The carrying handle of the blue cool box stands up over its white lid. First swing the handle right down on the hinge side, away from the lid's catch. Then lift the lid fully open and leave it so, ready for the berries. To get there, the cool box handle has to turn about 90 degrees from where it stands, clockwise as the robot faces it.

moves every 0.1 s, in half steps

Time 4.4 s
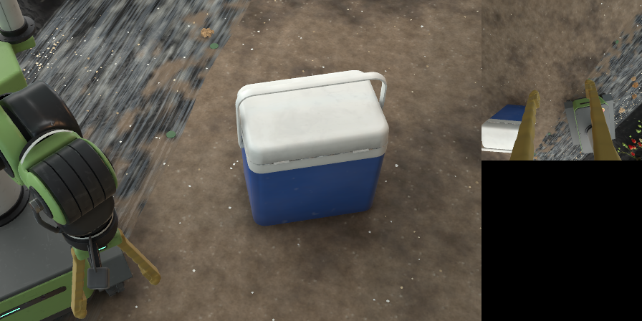C549 R447704364500600500411500455096e369557449

R499498502
R506498523500496500500
R515498556501492498497
R522500587502488496500
R525502602502484496500
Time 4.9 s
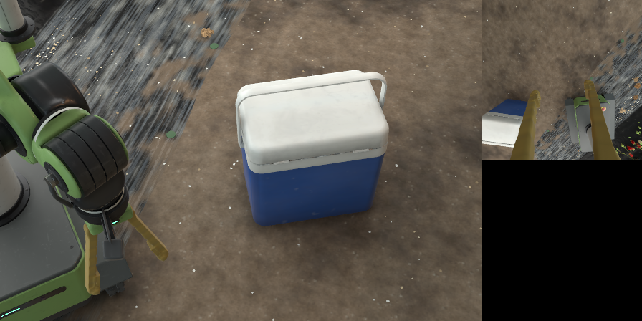C549 R450705377502600501414502449093e369555453

R529504611503480495500
R529504611505480496496
R528506613505480496500
R530508614505478496497
R528512613506476494500
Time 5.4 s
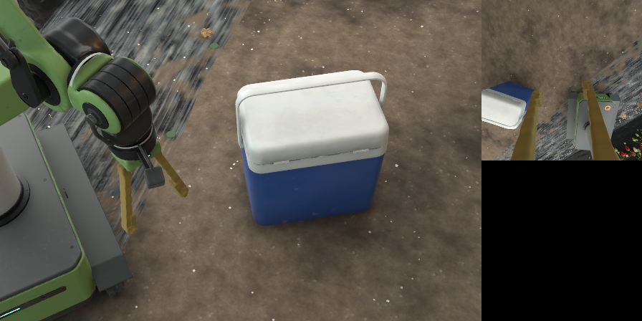C549 R458707406505600503426506433086e369552465

R529512611506476494500
R527514610506476494500
R529516611506476494495
R528518608507476495500
R529518611507474495497
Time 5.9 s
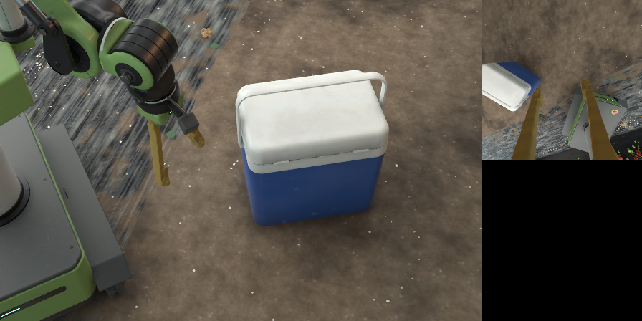C549 R466712435508599509443512419080e372551473

R527520610506474494500
R528522608506474494500
R529524606506476494500
R530526609506476494495
R527528610506474494500
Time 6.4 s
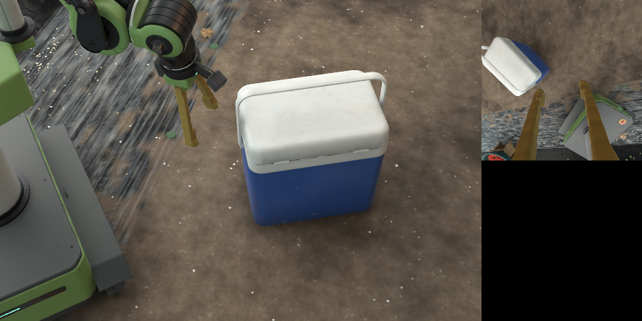C549 R474718464511598514463517408074e379553480

R529530606507474495497
R529532606507474495500
R529532606505476496500
R529536606505476496500
R527538605506476494495
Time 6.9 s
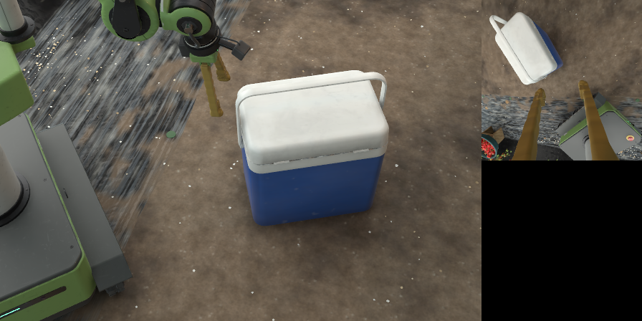C549 R482728491511597520486521403071e391558488

R527540603506478494500
R527542603505478496497
R528546601505480496500
R528548601505480496500
R527552598505482496500
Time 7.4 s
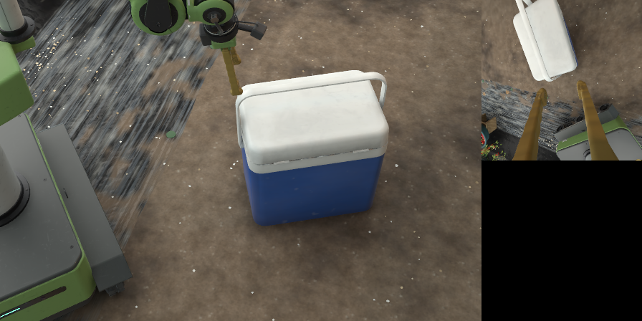C549 R489740518511596524505524403065e405568499

R527556594505482496496
R525562588504488497500
R523570585503494499500
R519572571
R514566550
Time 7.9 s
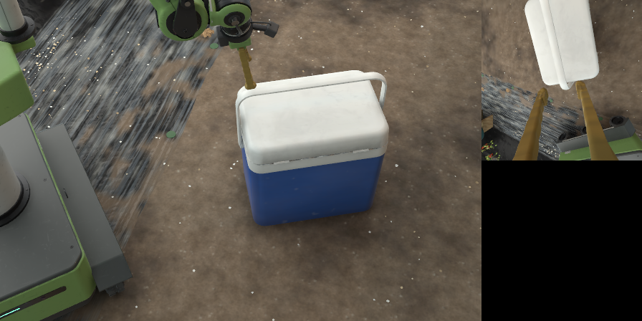C549 R495758540511596527513526404061e420583511

R508546527
R503520511
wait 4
R499498502
hold
R499498502
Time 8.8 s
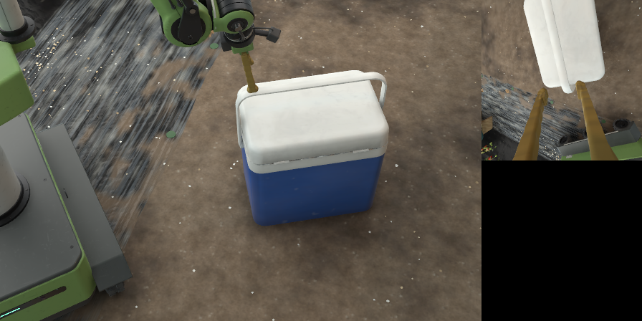C549 R495762542510596527513526404061e424588514

hold
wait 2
R500510500e506518489
R500526500e506534489
R499536502e506544489
R499530502e506538489
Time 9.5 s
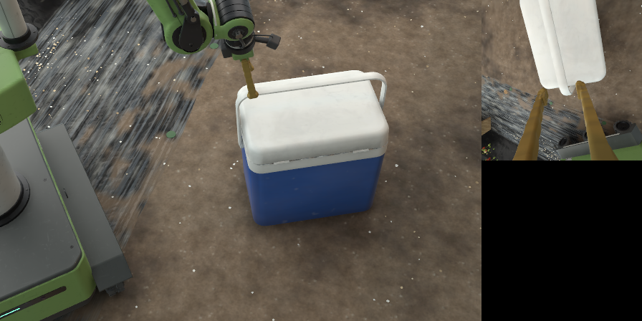C549 R495768542510596527513526404061e424593513

R499516502e507524490
hold
hold
hold
hold
R518518509500498500493
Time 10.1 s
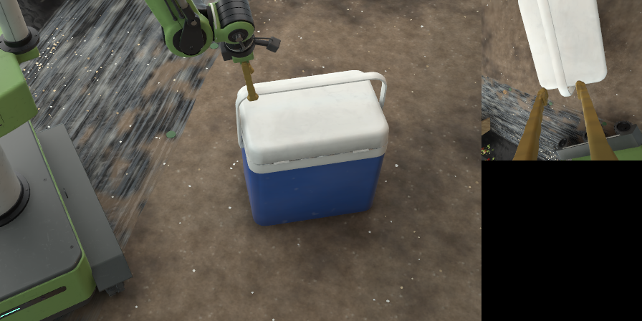C549 R496769542510596527513526404061e424595513

R532536517500498500479
R528548520
R514546512500498500474
R509534496506498501500
R507518474512500502500
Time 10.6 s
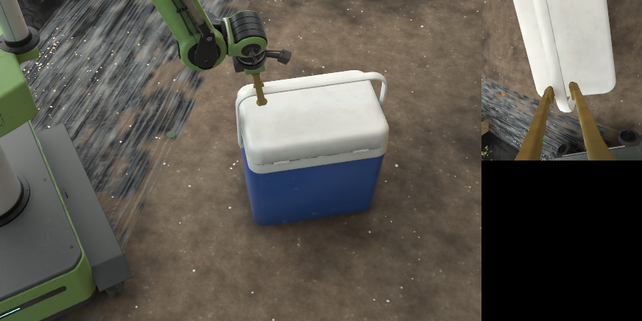C549 R501780544509595531514529405031e431606515

R506508451516500504500
R507510440520500504500
R510514430527500505500
R513522425531500505500
R512530427535498507500
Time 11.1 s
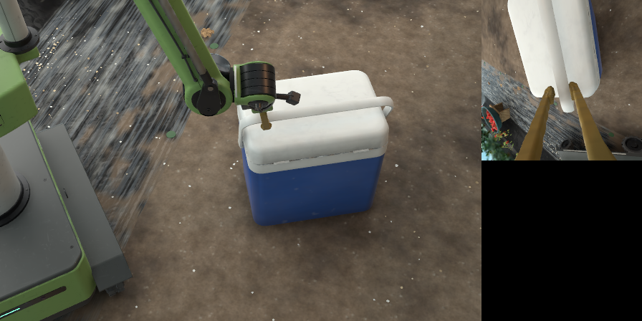C549 R504785526506586552512551415031e437614496

R509536432536498508500
R510550435535498507500
R510562435530498507500
R510576439522498505500
R510584448
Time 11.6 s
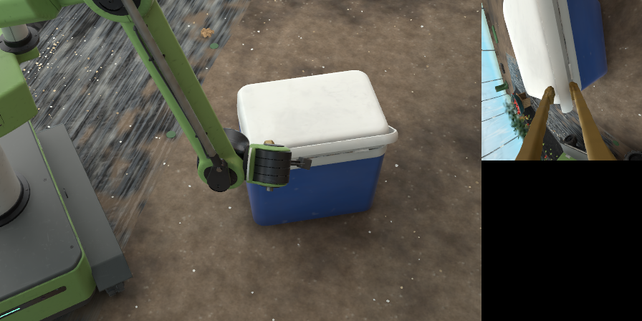C549 R506801509500569573511572432031e446639474

R506588463488500501500
R504582475471500498496
R501572485463498496500
R501564489463498496494
R502556492464500495500
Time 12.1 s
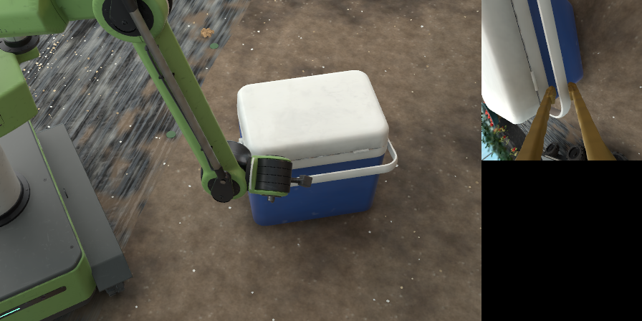C549 R507821503501584554513554417026e449651475

R502550496468500496500
R501540498471500496500
R500534500472500497497
R500528500477500497500
R501524503480500499500
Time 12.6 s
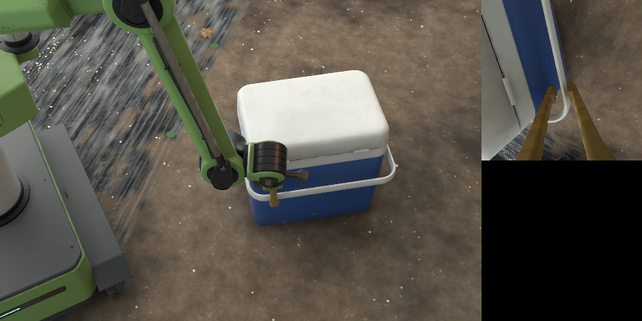C549 R507832502504594534514533407023e450654484

R501512503
hold
R500500500498500499500
hold
R498494499500500500505
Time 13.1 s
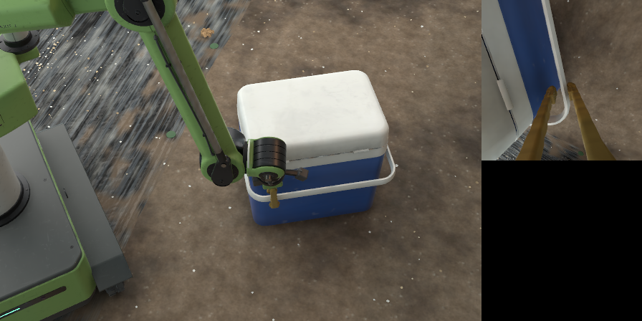C549 R507833502504595530514529405023e450655487

R498470490
R497444480499500502508
R495418475
R498404474500502500500
R502392483499512502500
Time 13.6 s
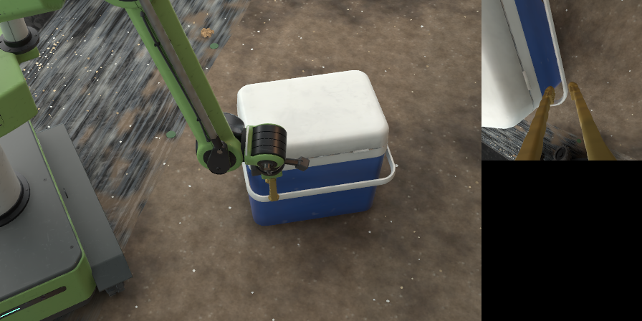C549 R506814497504595530512530405031e447640484

R510390498497524505509
R515394522494532506500
R523404542494536506515
R526420562496538507500
R529436572496538507517
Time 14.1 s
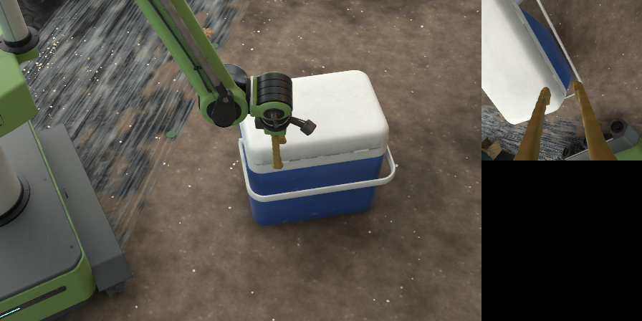C549 R512789506506597525481525405051e439617491

R530452580496538507500
R528460583497538505517
R527470585497538505500
R527476585496538507514
R527482585496538507500
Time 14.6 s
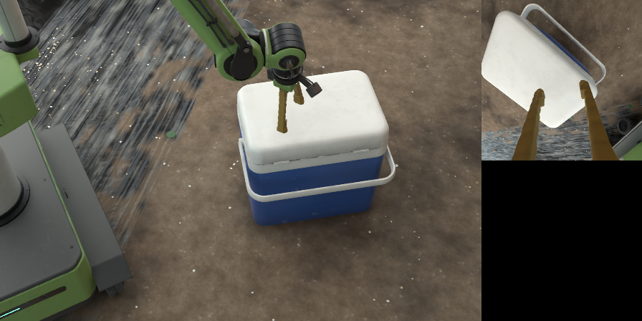C549 R520781528506598519448519417079e435611506

R524486586496538507511
R523490587496538507500
R525494588496538507500
R524498590497538505500
R523502589497538505500
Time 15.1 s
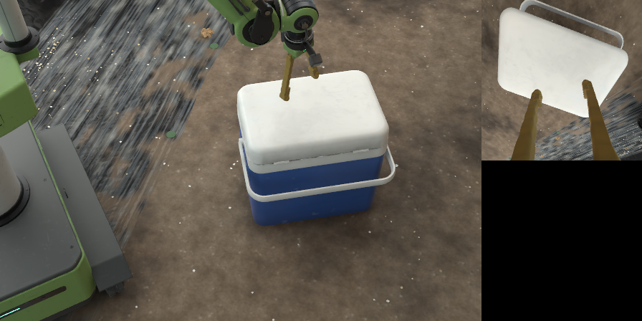C549 R527779551505599513421512439086e435615521

R522504594498538508500
R523508596498538508500
R522514598496538507500
R521520600496538507500
R521534600496536507500
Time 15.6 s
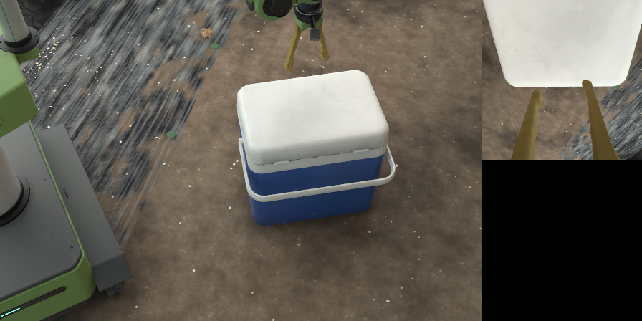C549 R533783577500600508405503470086e436627535

R521548593497534505500
R517558566498524504500
R511558535500514500500
R506538514
hold
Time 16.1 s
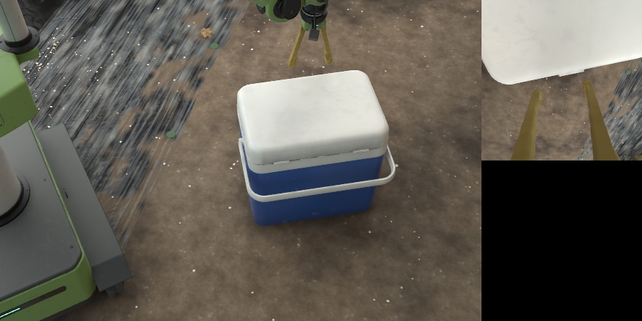C549 R536795589499600506401500485086e439645544

R500500500502500501500
hold
R500498500500500500500
R496496500
R477492497503500499500
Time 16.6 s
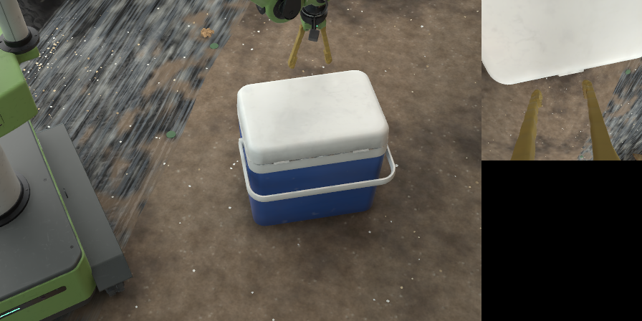C549 R535795589499600507401500485086e439645544

R459492492504500500500
R459522487506500501500
R474560486506500501500
R490570490504500502500
R497558494502500501484
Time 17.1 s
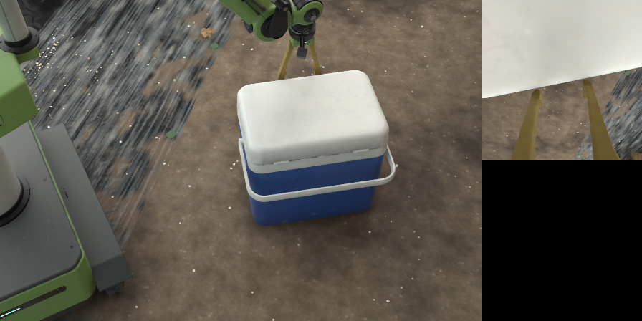C549 R528805586499599512401500485086e440645542

R499544497
R498530499
R500514500
R500504500
hold
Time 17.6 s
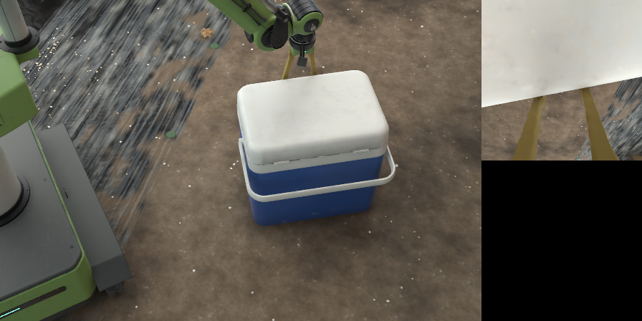C549 R528811585499599512401501485071e441652542

R497500501499500502483
hold
hold
hold
R497498501
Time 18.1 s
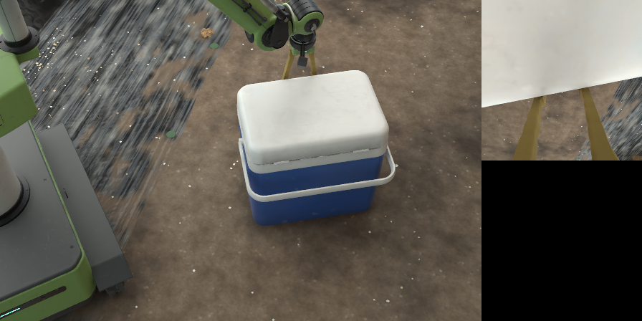C549 R528811585498599512401500485069e441652542

R497494501502500501500
R497488501506500501500
R497480501508500502500
R498472499508500502500
R498468499508502502500
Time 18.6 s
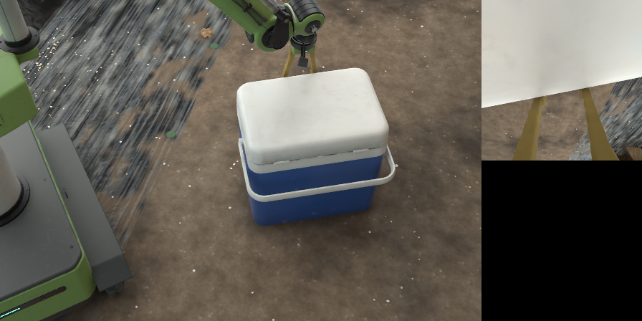C549 R528808586497598518401500485069e441649540

R499474497506502501500
hold
R498492499
R500496500500502500500
hold
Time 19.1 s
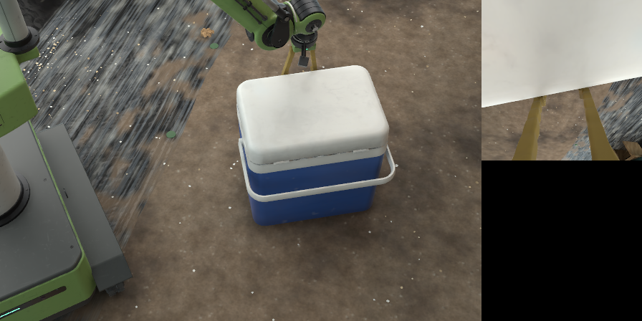C549 R528805585497598521401500485069e441647539

hold
R500472496500500500500
R501442489
R502414479
R503402470
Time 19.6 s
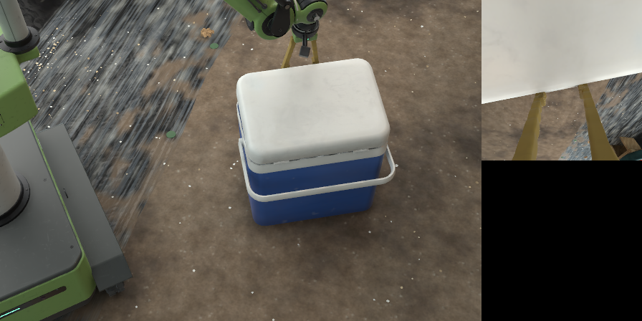C549 R529793583497598521401500485069e439638537

R505394457500500500500
R507398449
R508402438
R509408432500502500500
R509414423
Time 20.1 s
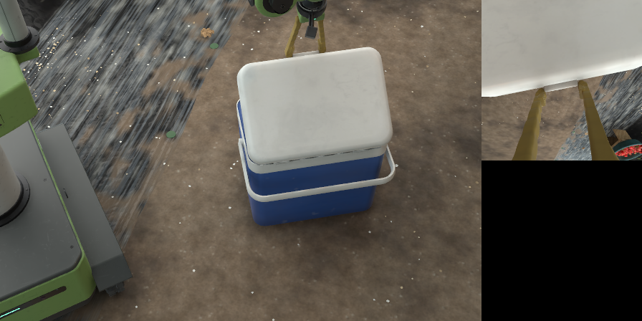C549 R531767569497597523401500485069e434617528

R510422417502500501500
R511430411
R512440406
R514448401500502500500
R515456397
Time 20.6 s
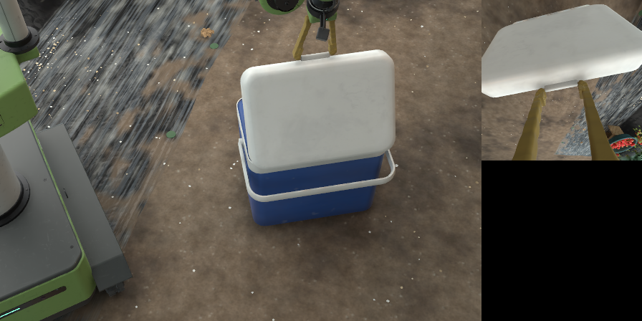C549 R534750545496597525401501484069e430604514

R515466392
R515476392499502502500
R515488392
R515496397
R511504411
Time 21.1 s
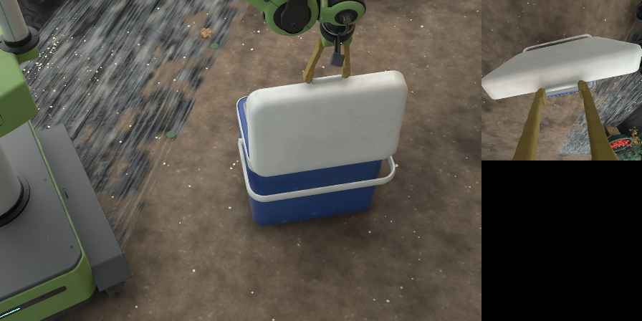C549 R539744518496596526401500484069e429600500

R510510426
R507512440
R505514453
R504514463
R502512471500502500513
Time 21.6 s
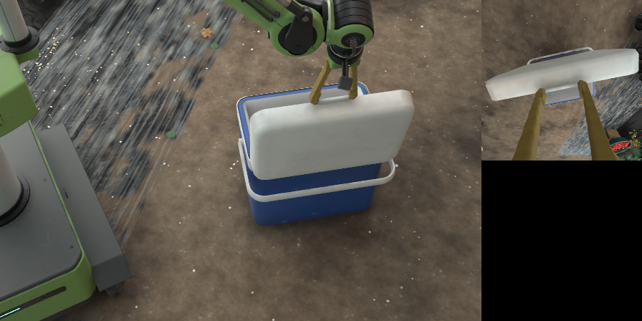C549 R541746504496597526401500484069e430602493

R500510484
hold
hold
hold
hold
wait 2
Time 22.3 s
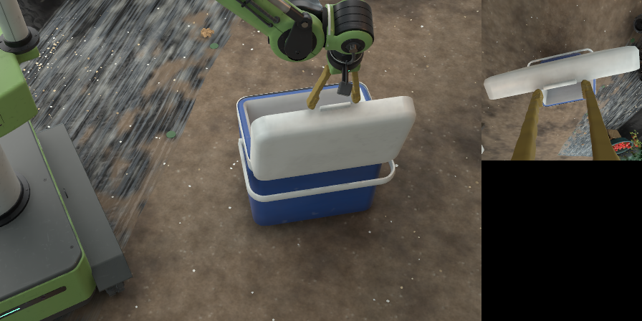C549 R541747503496597526401500485082e431603492

R500474496500500500505
R501446489500500500514
R501424485
R503418486
R500412487
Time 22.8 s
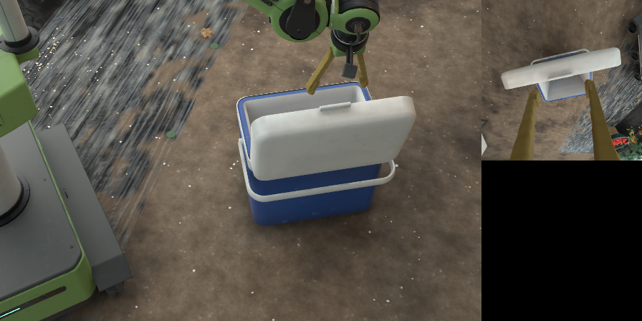C549 R541731499496597526401500485096e426596490

R501414489
R500422491
R501434494
R499462497
R500486500
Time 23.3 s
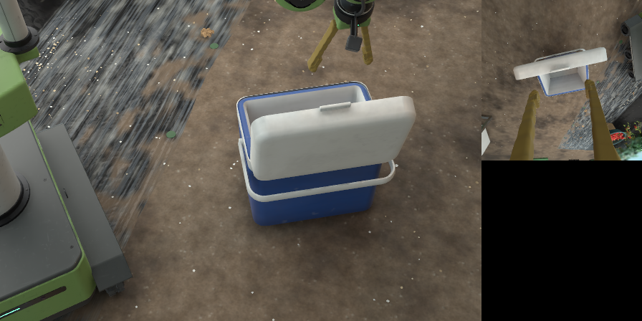C549 R541716497496597526401500485096e419588490

hold
hold
hold
hold
hold
